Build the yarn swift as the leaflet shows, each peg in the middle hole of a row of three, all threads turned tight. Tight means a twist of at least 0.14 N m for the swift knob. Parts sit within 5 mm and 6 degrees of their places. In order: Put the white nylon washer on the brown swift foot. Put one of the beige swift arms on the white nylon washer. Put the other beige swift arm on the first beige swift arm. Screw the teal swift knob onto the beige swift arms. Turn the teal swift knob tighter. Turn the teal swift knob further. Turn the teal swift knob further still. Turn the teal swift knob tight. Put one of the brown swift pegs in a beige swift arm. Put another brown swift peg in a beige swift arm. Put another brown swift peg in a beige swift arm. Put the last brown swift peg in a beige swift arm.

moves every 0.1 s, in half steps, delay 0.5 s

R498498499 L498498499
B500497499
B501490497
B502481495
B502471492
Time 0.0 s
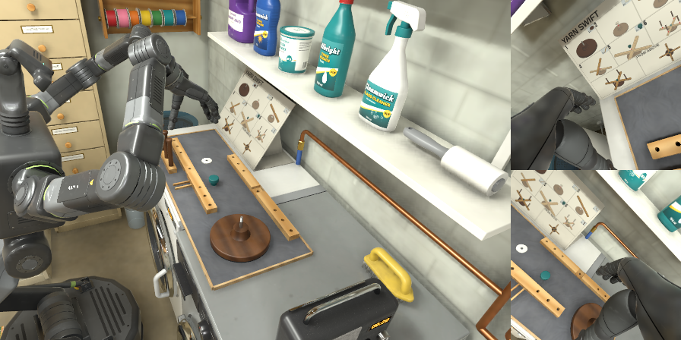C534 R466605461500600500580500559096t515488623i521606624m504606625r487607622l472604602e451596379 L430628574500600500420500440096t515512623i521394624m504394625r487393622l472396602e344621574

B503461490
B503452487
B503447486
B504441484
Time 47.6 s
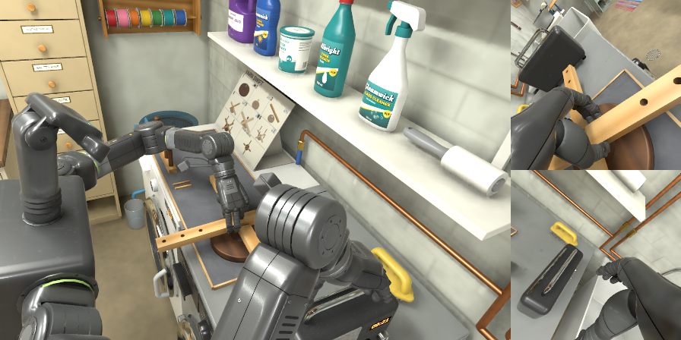C534 R539605329500600500590500544096t515488623i521606624m504606625r487607622l472604602e487609270 L496666428509600504460500592030t515477624i525432625m507432625r490457556l478458551e427640496

L499498498500492500500
L497498500500500500500
L497498503500508500500
L495498504500512500500
L494498505500514500500t505465487m498517494
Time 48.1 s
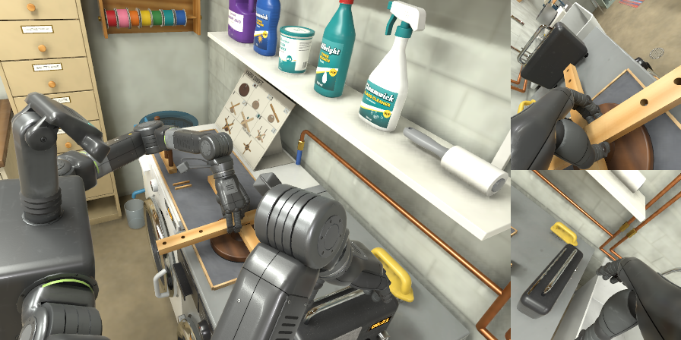C534 R539605329500600500590500544096t515488623i521606624m504606625r487607622l472604602e487609270 L496666428509600504455500589030t515477624i525432625m507432625r490457556l478458551e427639496

L494498505500514500500
L497498505500514500500
L497498505500512500500
L495498504500508500500
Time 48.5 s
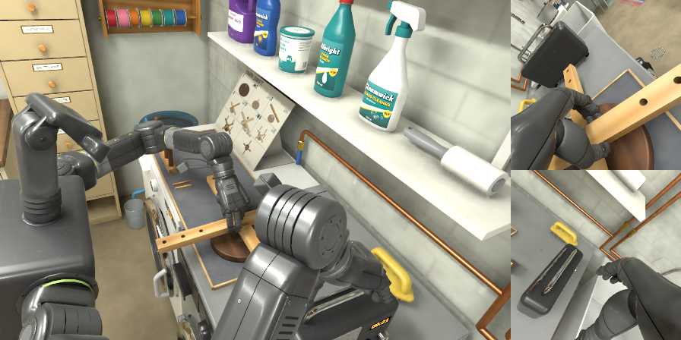C534 R539605329500600500590500544096t515488623i521606624m504606625r487607622l472604602e487609270 L496666428509600504457500590030t515477624i525432625m507432625r490457556l478458551e427640496

L498498501500500500500
L499498498500492500500
L500498497500488500500
L499498498499488498500
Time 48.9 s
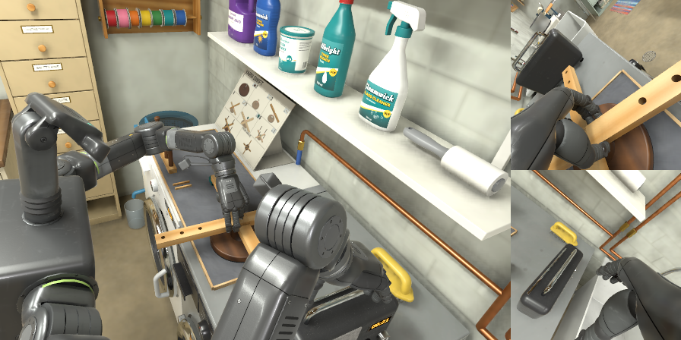C534 R539605329500600500590500544096t515488623i521606624m504606625r487607622l472604602e487609270 L496666429509600503466500594030t516477624i524432625m506432626r490457556l478458551e428640495

L499498498
hold
hold
L497502500
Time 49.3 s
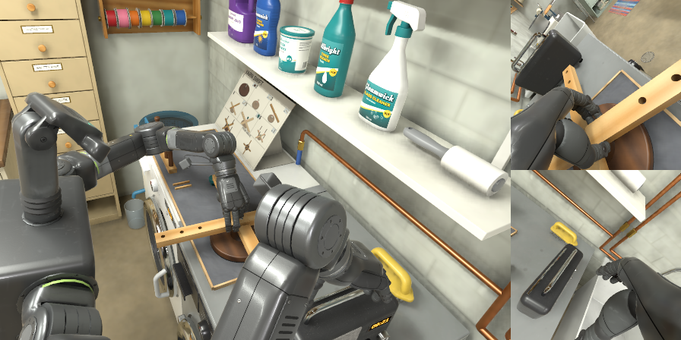C534 R539605329500600500590500544096t515488623i521606624m504606625r487607622l472604602e487609270 L496665428508600504463500593030t516477624i524432625m506432626r490457556l478458551e428640495

L497506500
L497510500
L498514501
L497516503
L497518503501500502500
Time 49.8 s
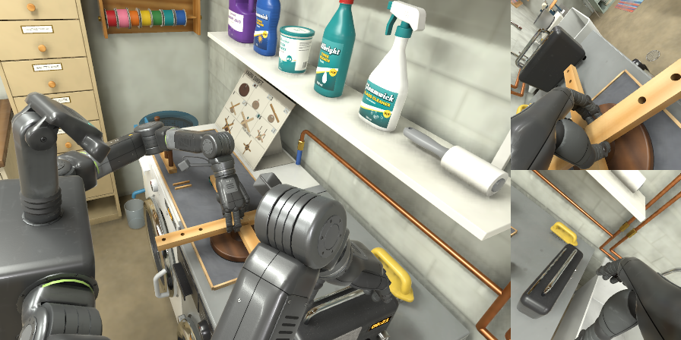C534 R539605329500600500590500544096t515488623i521606624m504606625r487607622l472604602e487609270 L496666428509600503460500592030t516477624i524432625m506432626r490457556l478458551e427640496

L498498501500500500500
hold
L498498501
hold
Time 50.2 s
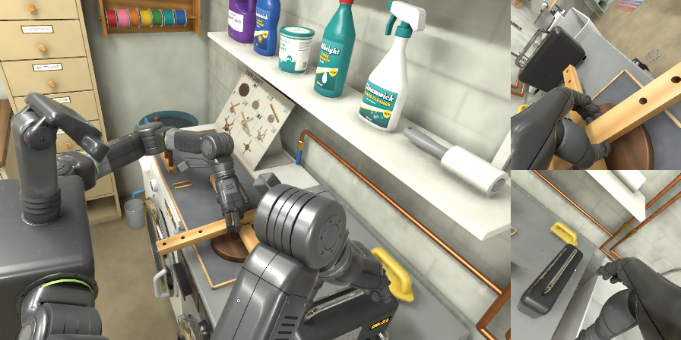C534 R539604329500600500590500544096t515488623i521606624m504606625r487607622l472604602e487609270 L496666428509600503460501592030t516477624i524432625m506432625r490457556l478458551e427641496

hold
hold
L496492501501500502500
L496484501
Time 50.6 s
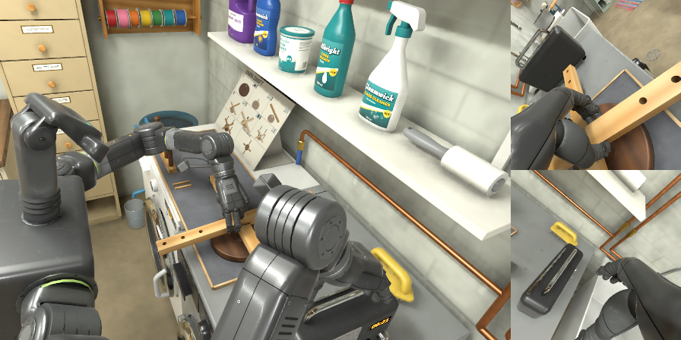C534 R539605329500600500590500544096t515488623i521606624m504606625r487607622l472604602e487609270 L496666428509599503460501592030t516477624i524432625m506432626r490457556l478458551e427641496

L497476500
L498470501500500500500
L497472500t502464487i497517495m500517493
L497478500
